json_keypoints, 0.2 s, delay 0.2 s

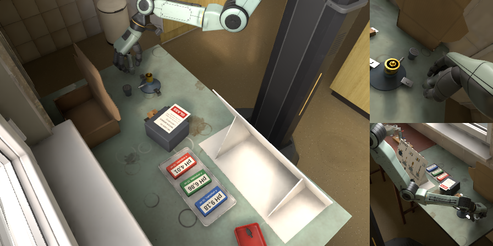R 543 -323 46, -1 0 -100, 100 9 -1, 40, tips 19 26 148, 31 85 150, 8 86 150, -14 49 80. Camera 782 594 855, -29 -52 -80, -87 49 0
{"arm": {"points": [543.4, -322.7, 165.8, 512.6, -325.3, 46.0, 572.6, -320.1, 45.6], "thumb": [19.0, 26.3, 148.3], "index": [31.1, 85.3, 150.1], "middle": [7.7, 86.0, 149.8], "ring": [-13.6, 48.7, 79.7]}}

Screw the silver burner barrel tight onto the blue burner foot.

{"arm": {"points": [543.1, -322.5, 163.4, 516.4, -325.2, 43.5, 568.8, -320.7, 43.3], "thumb": [19.0, 30.8, 148.3], "index": [31.1, 79.3, 150.1], "middle": [7.7, 81.0, 149.8], "ring": [-13.6, 48.7, 79.8]}}
